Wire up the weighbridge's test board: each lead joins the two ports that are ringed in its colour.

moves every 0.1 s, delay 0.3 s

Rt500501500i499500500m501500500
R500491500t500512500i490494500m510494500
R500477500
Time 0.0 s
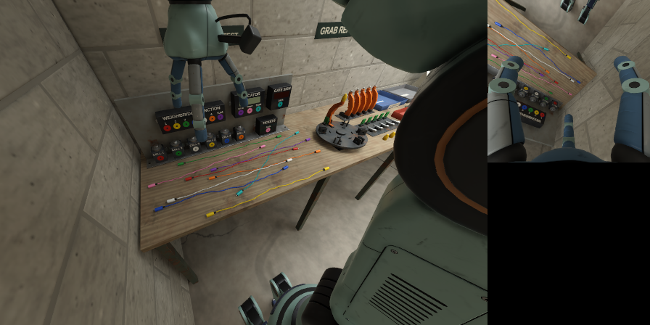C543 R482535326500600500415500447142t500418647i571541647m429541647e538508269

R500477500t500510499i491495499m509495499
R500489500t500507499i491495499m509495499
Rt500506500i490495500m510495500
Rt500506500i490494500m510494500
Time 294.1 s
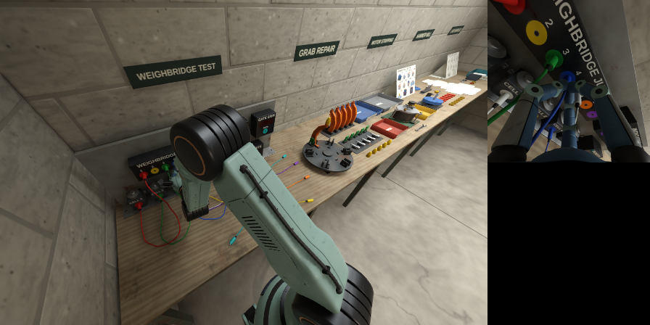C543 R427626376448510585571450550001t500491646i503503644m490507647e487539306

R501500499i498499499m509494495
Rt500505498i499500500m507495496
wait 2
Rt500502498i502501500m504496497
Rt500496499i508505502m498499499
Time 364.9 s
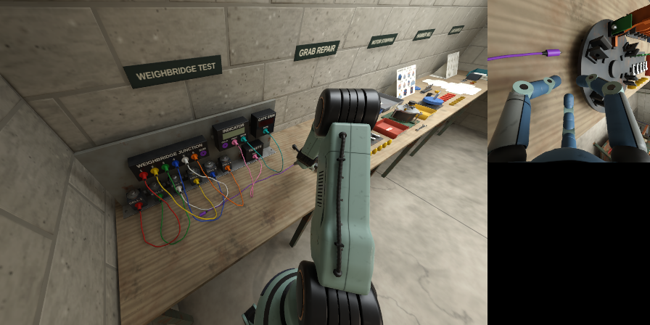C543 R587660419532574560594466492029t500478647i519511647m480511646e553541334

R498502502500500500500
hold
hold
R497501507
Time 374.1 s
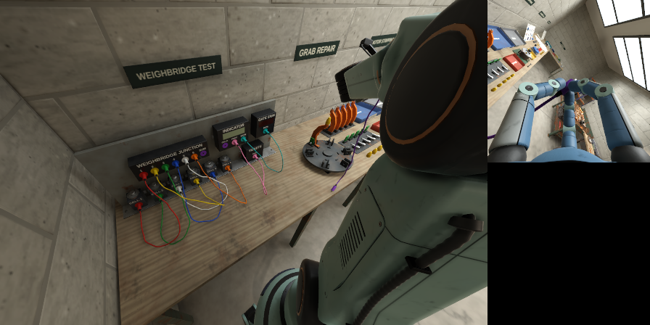C543 R618524388582489556544450425009t500486645i506504643m487508646e540507274

R474503499502480498500t500494503i507504504m495505503
R472509495501480499500t500498501i503502502m499502501
R471514492500481500500t500496503i506503504m496504503
R470517491499481500500
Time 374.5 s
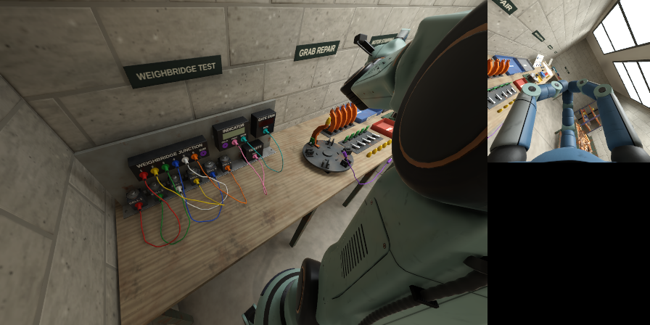C543 R608519391563480575560451437000t500491644i506503642m492503643e538507267

R470519491498480501500t500498501
R470520491497480501500
R472519491498482500500
R484511495499489500500
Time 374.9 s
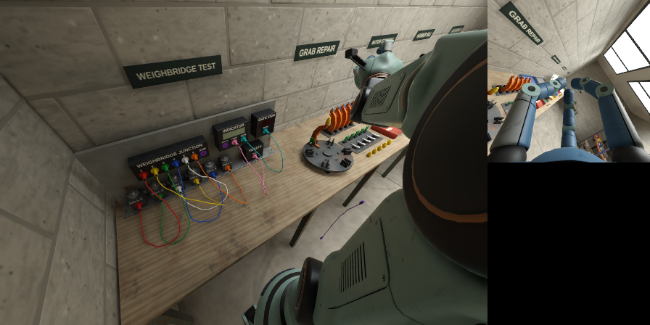C543 R595525388540481590575451456011t500486647i511506646m489507646e534507259

hold
hold
R500500500
hold
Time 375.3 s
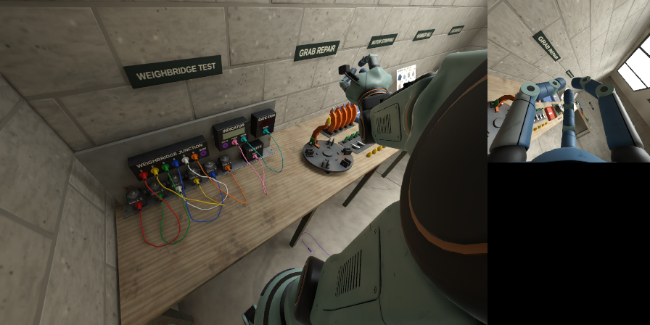C543 R585532385521483596583451474012t500486646i512507647m488507646e531507256

hold
hold
hold
hold
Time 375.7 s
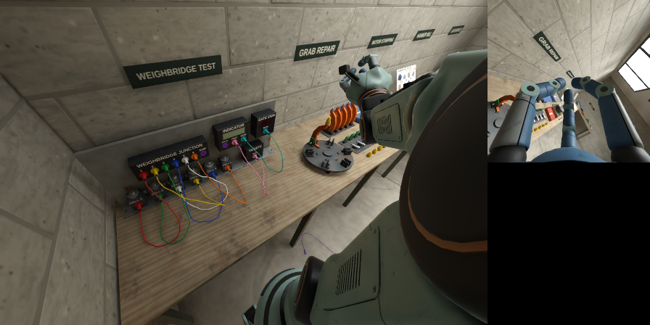C543 R585532385520483596583451474012t500486646i512507647m488507646e531507256

hold
B500499499
B500497496
B500494493
B500491491
B500489489
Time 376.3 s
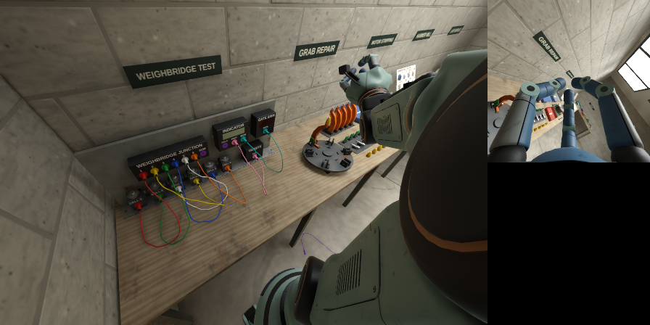C543 R585532385520483596583451474012t500486646i512507647m488507646e531507256

B500487487
B500485484
B500483481
B500481479
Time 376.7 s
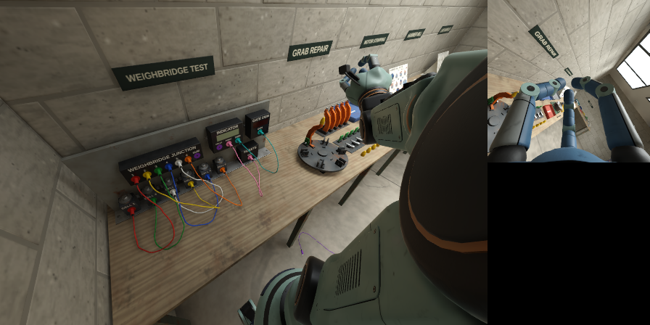C543 R585532385520483596583451474012t500486646i512507647m488507646e531507256

B500479477
B500476475
B500474473
B500473471
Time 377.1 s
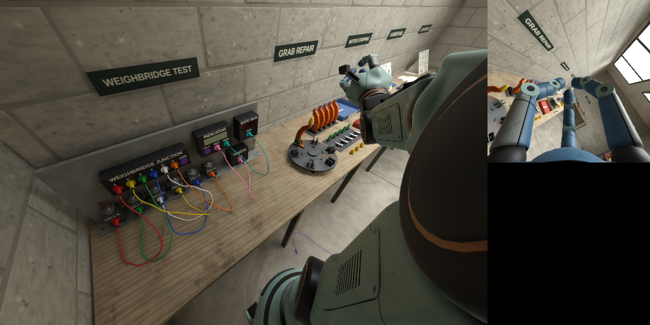C543 R585532385520483596583451474012t500486646i512507647m488507646e530507255

B499471469
B499470467
B499468465
B500467464
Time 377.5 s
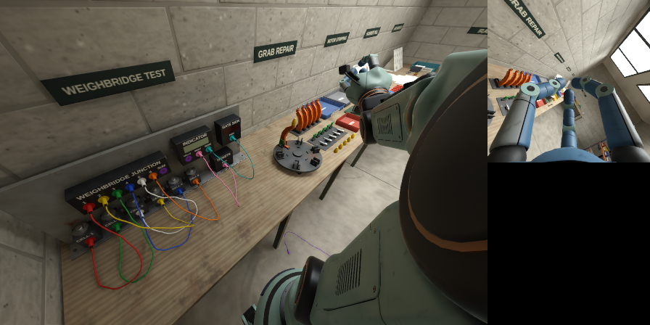C543 R585532385520484597583451474012t500486646i512507647m488507646e530507255

B500465463
B499464462
B499463460
B499462459
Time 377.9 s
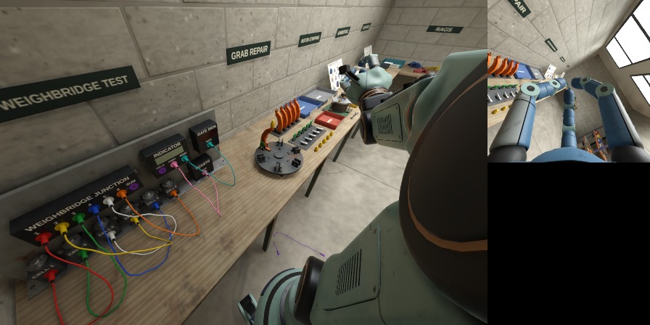C543 R585532385520483597583451474012t500486646i512507647m488507647e530507255

B499461459
B499461458
B499461457
B499460456
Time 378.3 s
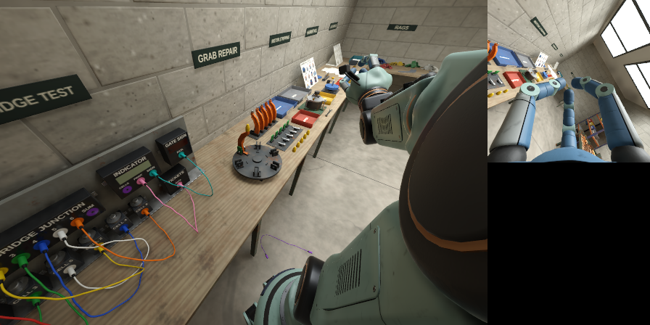C543 R585532385520483597583451474012t500486646i512507647m488507647e529507255

B499459456
B499459457
B499459456
B499460457
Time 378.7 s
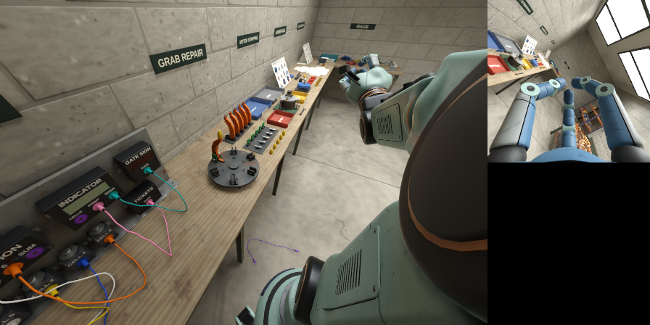C543 R585532385520483597583451474012t500486646i512507647m488507647e531507256

B499459457
B499459457
B499461458
B499462459
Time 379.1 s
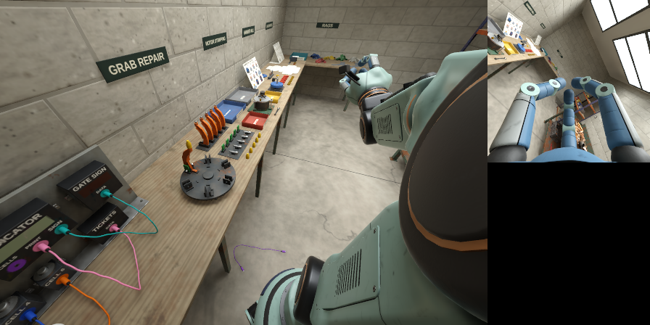C543 R585532385520483597583451474012t500486646i512507647m488507647e531507256

B499462459
B499463460
B499464461
B500466463
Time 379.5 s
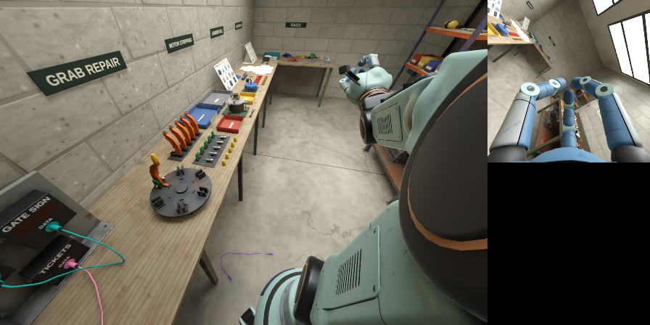C543 R585532385520483597583451474012t500486646i512507647m488507647e531507256

B500467465
B499468466
B499470467
B500472469
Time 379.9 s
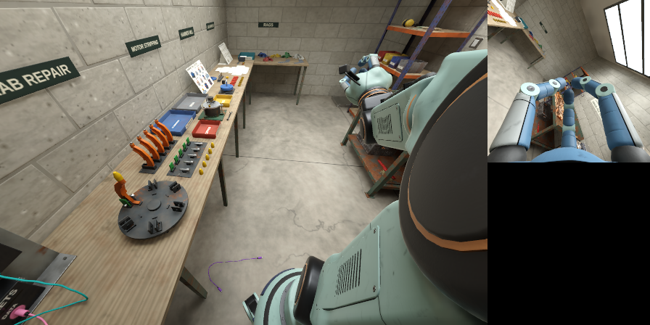C543 R585532385520483597583451474012t500486646i512507647m488507647e530507255

B500473471
B500475474
B500477475
B500479478
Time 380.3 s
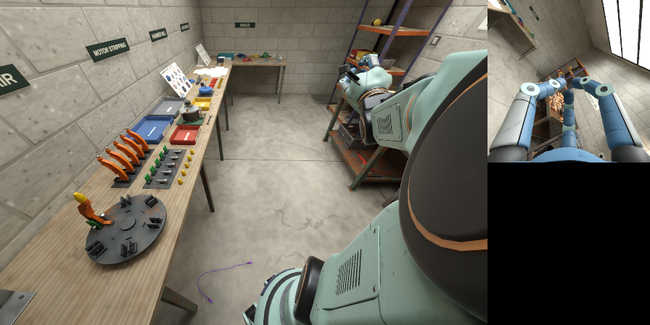C543 R585532385520483597583451474012t500486646i512507647m488507647e530507255

B500481480
B500483482
B500485484
B500488487
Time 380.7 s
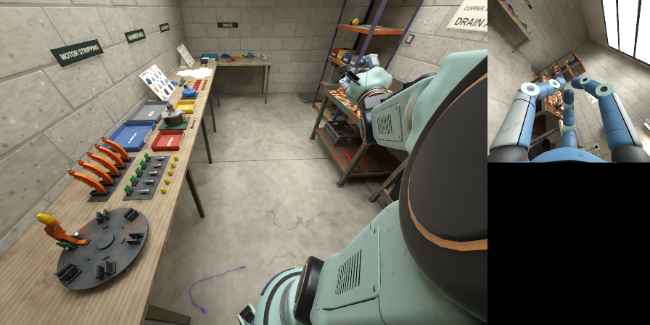C543 R585532385520483597583451474012t500486646i512507647m488507647e530507255

B500490489
B500492491
B500495494
B500497497
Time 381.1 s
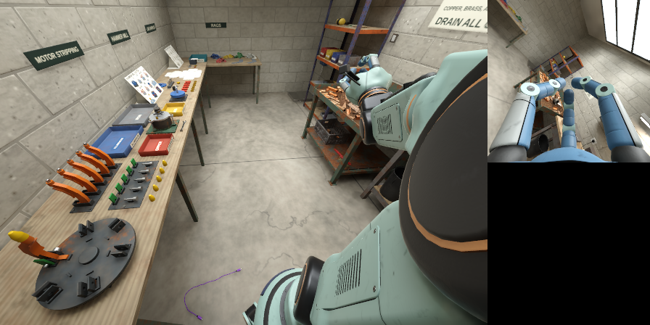C543 R585532385520483597583451474012t500486646i512507647m488507647e530507256

hold
hold
hold
R500502500
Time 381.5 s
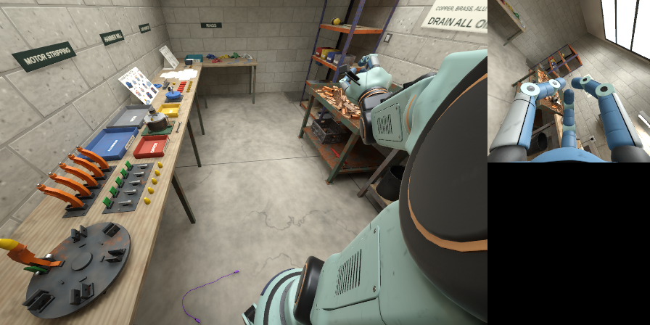C543 R585532385520483596583451474012t500486646i512507647m488507647e531507256

R500506500e500505500
R500511500e499511500
R501515499e498518500
R501516498500500500500e497521499
R500520500e498523500
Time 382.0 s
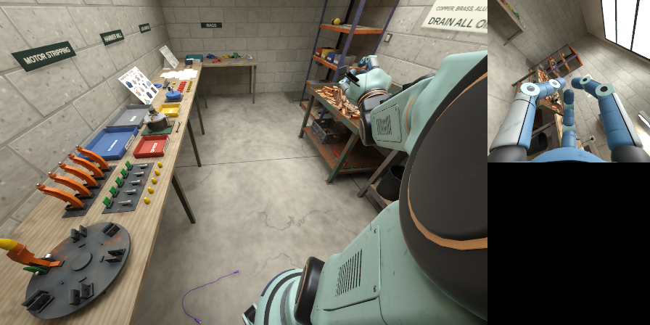C543 R585533385520484597583450474012t500486646i512507647m488507647e532506256

R499523501e499523501
R499524501e499523501
R500523500e499523501
R500520500e499522500
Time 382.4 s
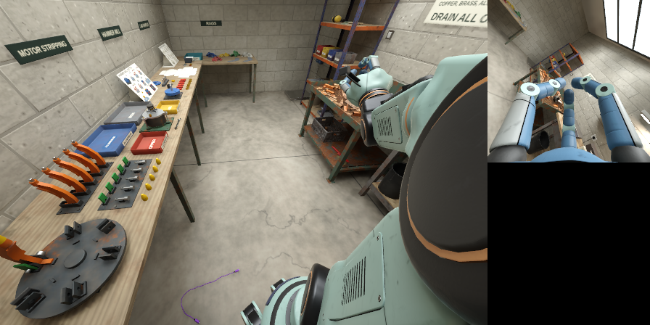C543 R585533384520484597583450474012t500486646i512507647m488507647e531506256

R500518500e499521500
R500520500e499521501
R500519500e499520500
R500520500e499520501
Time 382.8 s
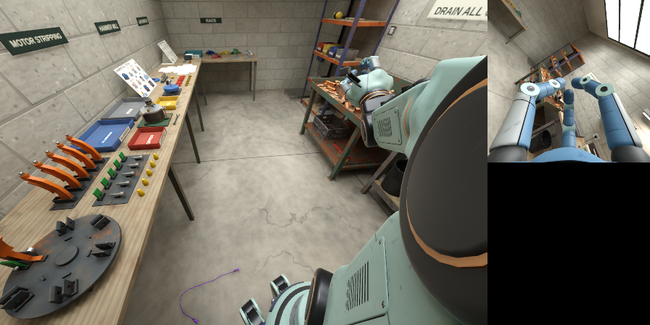C543 R585533384520484597583450474012t500486646i512507647m488507647e531506256

R500520501e499520501
R500521501e499520502
R499520500e499520502
R499520500e498520502
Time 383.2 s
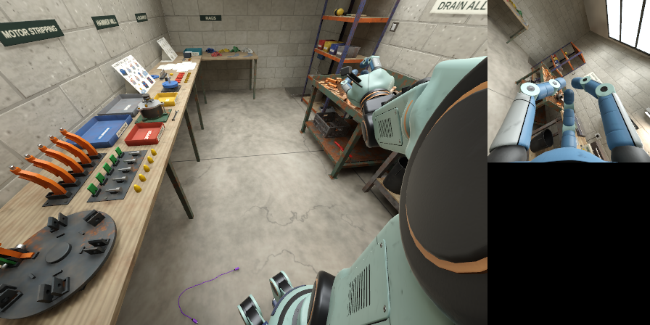C543 R586533384520484597583450474012t500486646i512507647m488507647e531507255

R500522500e498520503
R500522501e498520503
R499520501e497520503
R499520502e497521503
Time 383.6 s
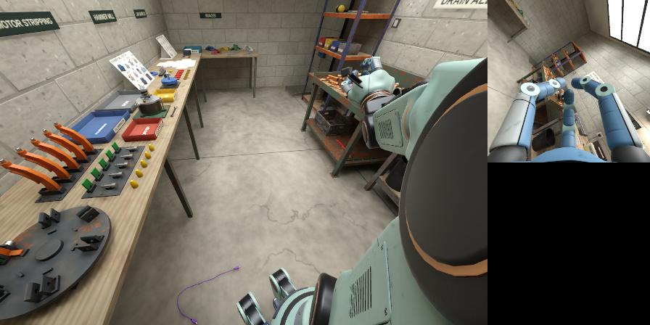C543 R586533383520484597583450474012t500486646i512507647m488507647e530507255

R498523503e497522505
R497526505499500499500e497523506
R497527505e497523506
R497525505e497523506
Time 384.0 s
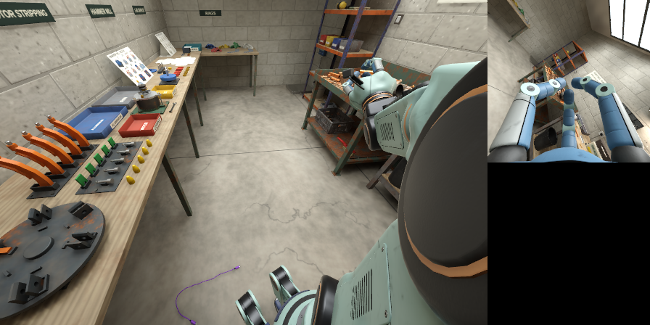C543 R587534382520484597583450474012t500486646i512507647m488507647e530508255

R497525506499500500500e496523506
R496527506e496524506
R496525506499500499500e495523506
R496525506e496523507
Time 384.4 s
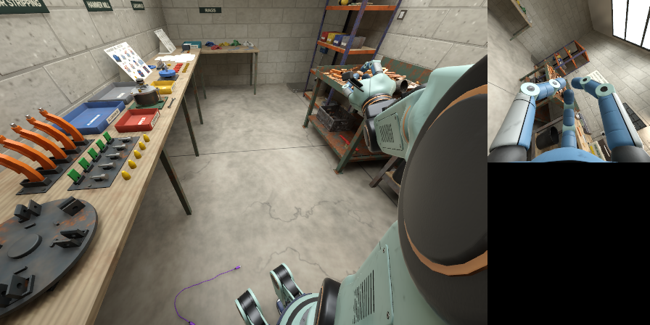C543 R587535382520485597582449475012t500486646i512507647m488507647e530507255

R497524506e496522507
R497523505499500500500e496522506
R497519504e495521504
R498514503e495520502
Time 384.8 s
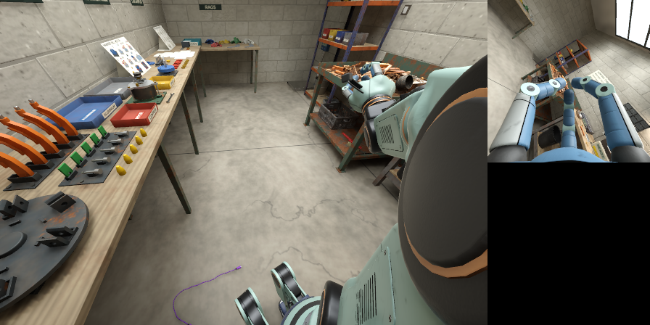C543 R587536382520486597582448475012t500486646i512507647m488507647e530508255

R499509502e496514501
R499505501e498507501
hold
hold
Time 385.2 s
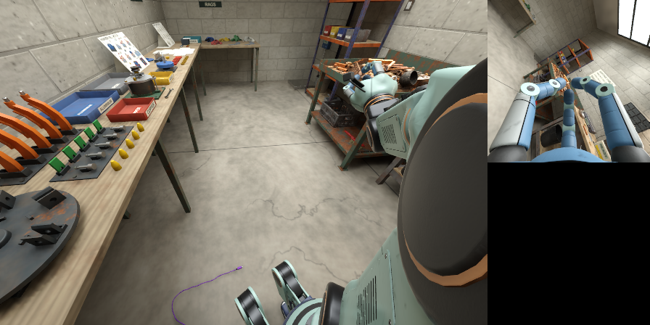C543 R587535381520487597582448476012t500486646i512507647m488507647e530507255

R498509506498499502500t500497500i503502500m496502500
R495518512496498505500t500486500i512507500m487507500
R492526518495498507500i512507500
R489532521494497509500m491505500
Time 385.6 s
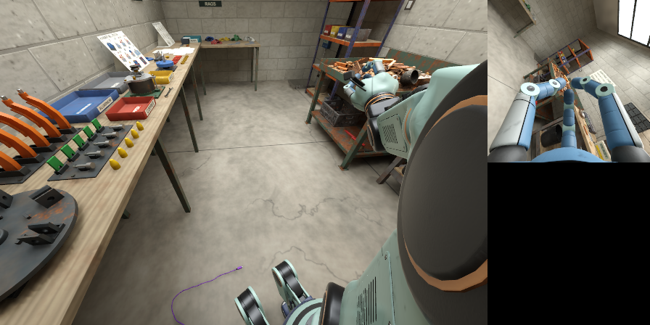C543 R587535381520487597582448476012t500486646i512507647m488507647e529508254

R486538524492497511500
R483542525491497512500
R480544523491496511500
R478545522491496511500
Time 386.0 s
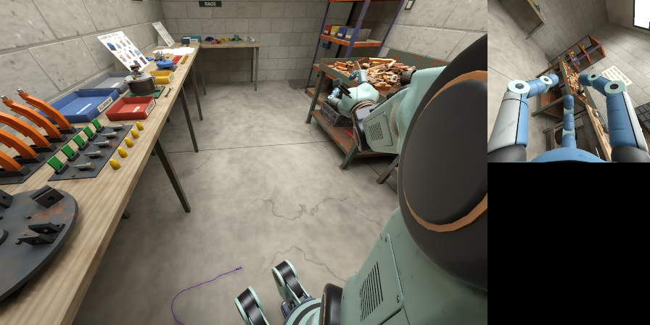C543 R583547389517497598589457483038t500472646i523513647m477513646e533508260

R476545520490497510500
R475545517490497509500
R473545515490497509500
R472545514490497509500
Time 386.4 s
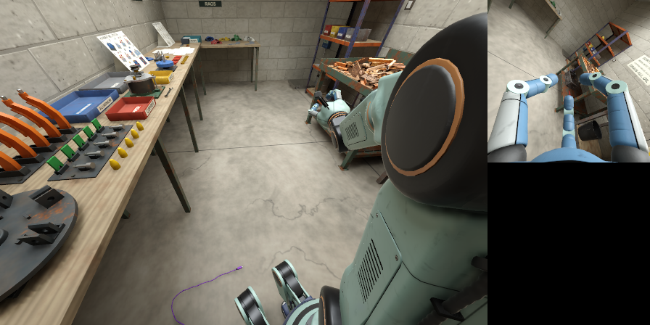C543 R573569400512515598596472493040t500472646i524514647m476514646e539509273

R471545511490497509500
R470545508490497508500
R469545507490498508500
R468544505489498508500
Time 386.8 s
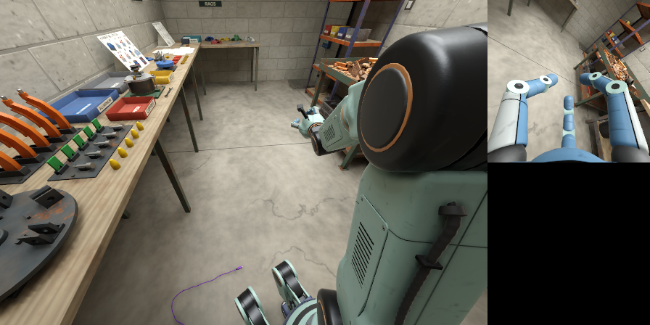C543 R562587406506528596598483499040t500472646i524514647m476514646e540512281

R468543502489497507500
R468543500490498506500
R468544499490498506500
R468544498490498506500
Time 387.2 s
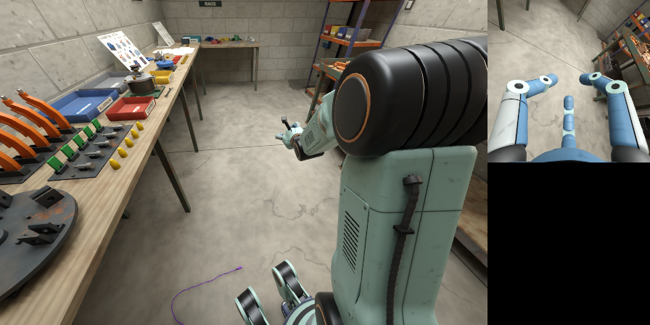C543 R549606408499543590600494504040t500472646i524514647m476514646e540516290

R469544496489498505500
R468545495489499505500
R469543494490499505500
R469544492490499505500
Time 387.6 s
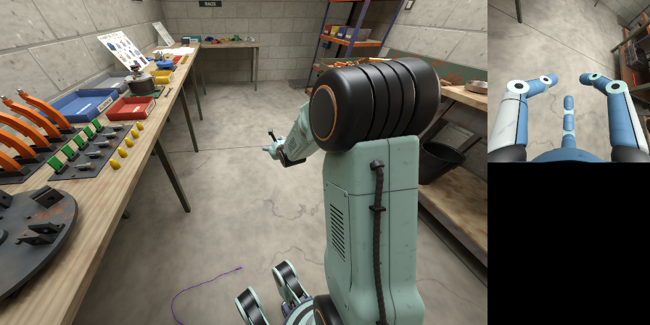C543 R534626407492556583600504507040t500472646i524514647m476514646e537521300

R470545490490499504500
R472545489490499503500
R472545488490500503500
R473546487490500503500
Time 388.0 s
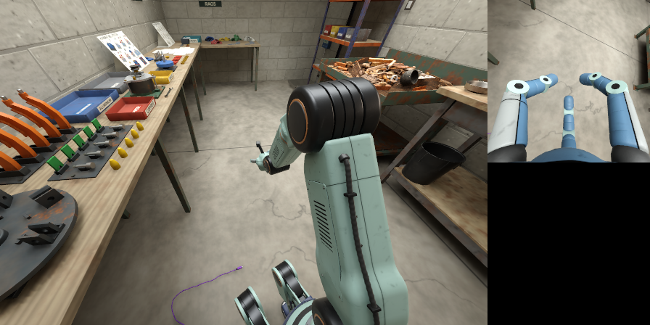C543 R521645404487567573599512506040t500472646i524514647m476514646e532529309

R474546486490500503500
R475547485490500503500
R477547484491501502500
R479547482491501502500
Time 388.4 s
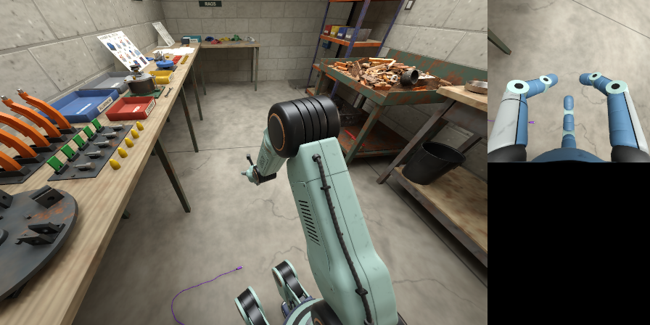C543 R509665398484577562599516504040t500472646i524514647m476514646e526539317

R481547481491501502500
R483548481491501501500
R484548480492502501500
R485549479492502501500
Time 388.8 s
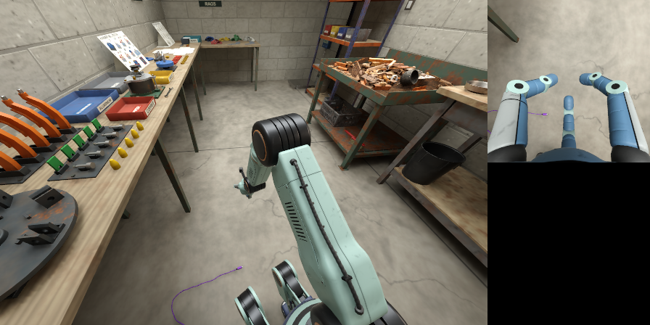C543 R500686390483584551598520500040t500472646i524514647m476514646e520551324

R487548477492502500500
R489547476492502500500
R489547475492502500500
R491547474493502500500
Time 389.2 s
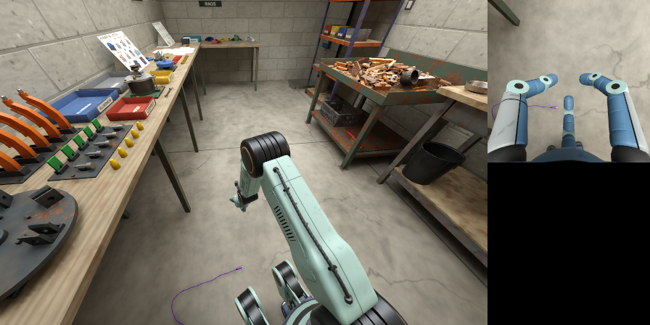C543 R492710380484590540598520494040t500472646i524514647m476514646e511570330

R492546472493502499500
R493547471493501499500
R493546472493501499500
R495547471493502499500
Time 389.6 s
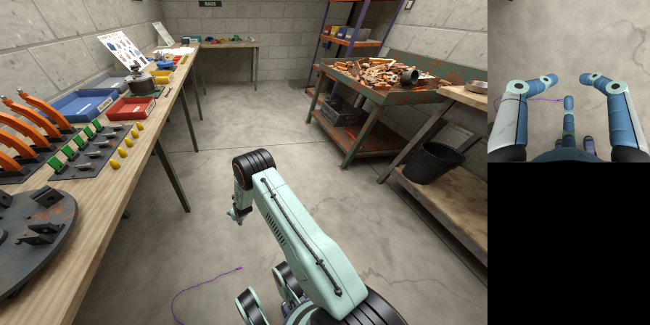C543 R489728370485594531598519490040t500472646i524514647m476514646e507582332

R497545471493502498500
R498545471493501498500
R499546470494500498500
R500547470494500498500
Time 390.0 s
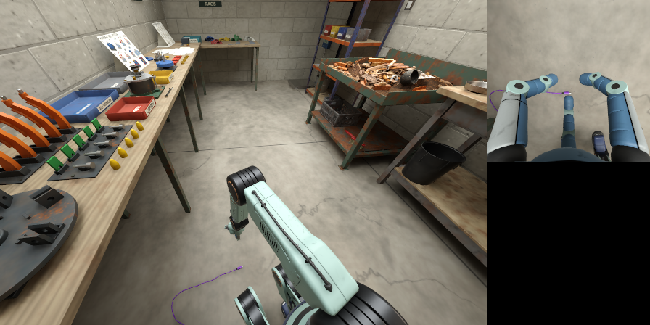C543 R486751355489597520598515485040t500472646i524514647m476514646e501603330

R501545471494500498500
R502546471494500497500
R504545472495500497500
R505543473495499497500
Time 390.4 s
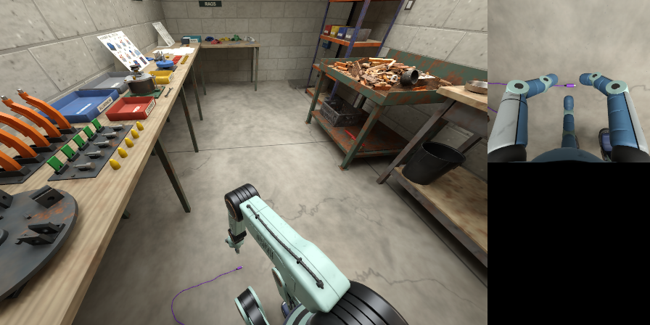C543 R487771342492599510598510483040t500472646i524514647m476514646e499622326

R505539475495499498500
R505533480497499498500
R505525484498499498500
R504518487498499499500
